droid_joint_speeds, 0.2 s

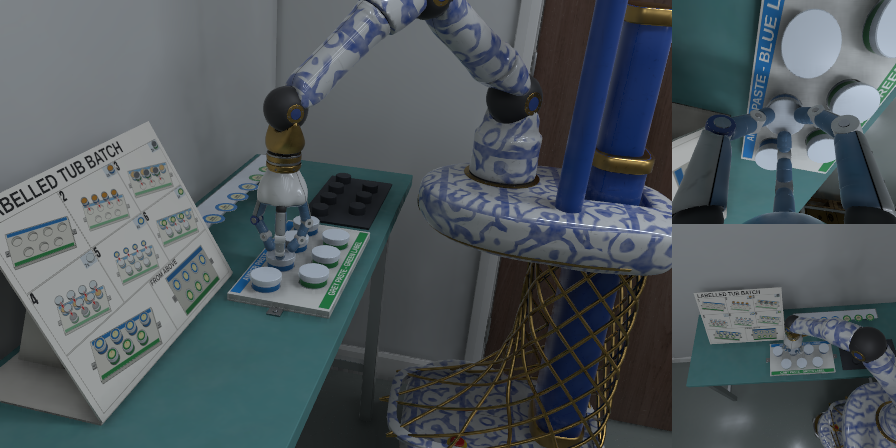R joints -43 46 -1 86 1 48 -120, 454 361 51, 1 1 -100, -95 32 0, 26, tips 0 -21 146, 19 11 145, -18 11 146. Torso joints 500. Base. Camera 192 1422 578, 14 -91 -40, -98 -18 6

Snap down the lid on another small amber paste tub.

[0.01, -0.15, 0.01, 0.03, -0.01, 0.11, 0.01, 0.95, 0.000, 0.046, -0.020, -0.055, -0.028, -0.025, 0.058, -0.033, -0.030, 0.000, 0.000, 0.000, 0.00]
